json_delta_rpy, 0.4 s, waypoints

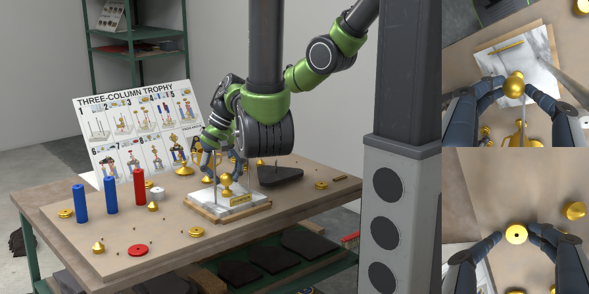R 693 -147 35, 0 0 -100, -100 1 0, 44, tips 0 -31 145, 12 30 147, -12 30 146. L 436 79 100, -6 -13 -99, 43 89 -14, 29, tips 0 22 144, 12 -25 146, -12 -24 146. Base. Camera -659 840 638, 78 -54 -32, -58 -82 -4

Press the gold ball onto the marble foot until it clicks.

{"right": {"position": {"x": 0.2, "y": -0.2, "z": -0.2}, "grip": 0.14, "thumb": {"thumb_x": 0.0, "thumb_y": 8.7, "thumb_z": 0.0}, "index": {"index_x": 0.0, "index_y": -8.6, "index_z": 0.0}, "middle": {"middle_x": 0.0, "middle_y": -8.6, "middle_z": 0.0}}, "left": {"position": {"x": 0.2, "y": -0.3, "z": -1.0}, "grip": 0.29, "thumb": {"thumb_x": 0.0, "thumb_y": 4.0, "thumb_z": 0.3}, "index": {"index_x": 0.0, "index_y": -4.1, "index_z": 0.2}, "middle": {"middle_x": 0.0, "middle_y": -4.1, "middle_z": 0.2}}, "base": {"forward": 0.0, "left": -0.1, "turn_left": 0.0}}
